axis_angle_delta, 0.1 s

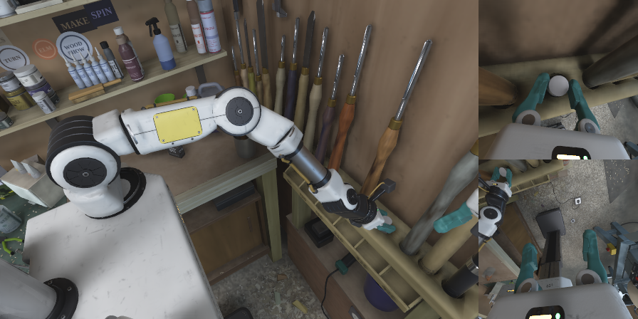R 455 -235 432, 0 0 -100, 0 -100 0, 72. L 619 -49 97, 66 -27 -70, -38 -93 0, 28. Camera 189 -251 748, 23 68 -70, 88 -45 -15

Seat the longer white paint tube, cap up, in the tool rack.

right position: 0.0 0.0 0.0
left position: -0.1 0.0 -0.2; rotation: 0.64 0.77 -0.01 0.1; gripper: 4.4
